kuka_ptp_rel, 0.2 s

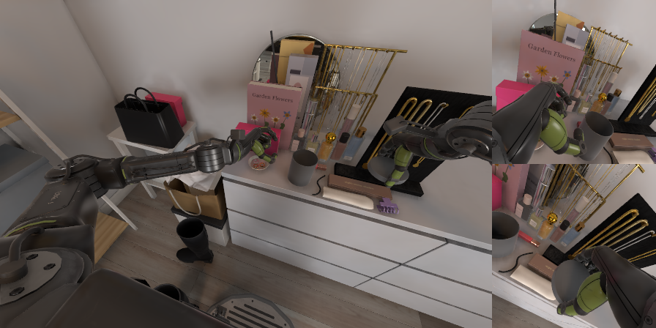R joints 90 54 -78 111 -117 81 -123, 518 -214 173, 0 0 -100, 100 1 0, 82, tips 15 0 125, 21 96 126, 4 97 125, -13 92 122, -27 91 109. L joints 57 54 -70 118 11 -32 123, 534 74 148, 31 -82 -48, -95 -23 -23, 31, tips 16 -16 108, 16 -79 110, 6 -44 74, -10 -40 66, -22 -39 59. Torso joints 329. Camera 98 26 519, 66 23 -72, 33 -94 0

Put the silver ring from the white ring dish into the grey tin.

R: PTP_REL {A1 0.07, A2 -0.04, A3 0.03, A4 0.00, A5 0.07, A6 0.08, A7 0.01}
R: GRIP(67.1)
L: PTP_REL {A1 9.32, A2 3.01, A3 -8.63, A4 -3.14, A5 8.87, A6 8.41, A7 -9.48}
L: GRIP(27.2)
L: SET_thumb({thumb_x -0.4, thumb_y -1.1, thumb_z -0.5})
L: SET_index({index_x 0.0, index_y 0.7, index_z -1.2})
